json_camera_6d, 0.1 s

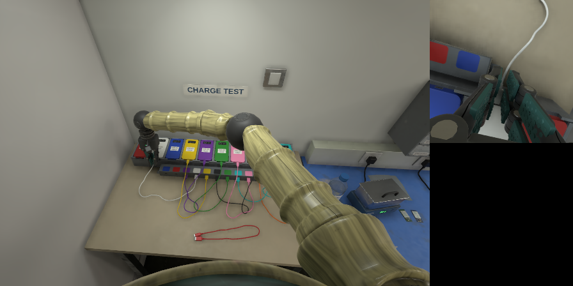R -306 86 1039, 0 79 61, -100 -5 6, 11. Base. Camera 1675, 0 -71 -70
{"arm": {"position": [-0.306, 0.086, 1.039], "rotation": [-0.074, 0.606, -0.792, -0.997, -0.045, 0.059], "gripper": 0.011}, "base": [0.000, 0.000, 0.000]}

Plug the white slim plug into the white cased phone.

{"arm": {"position": [-0.305, 0.085, 1.040], "rotation": [-0.074, 0.612, -0.787, -0.997, -0.046, 0.058], "gripper": 0.026}, "base": [0.000, 0.000, 0.000]}
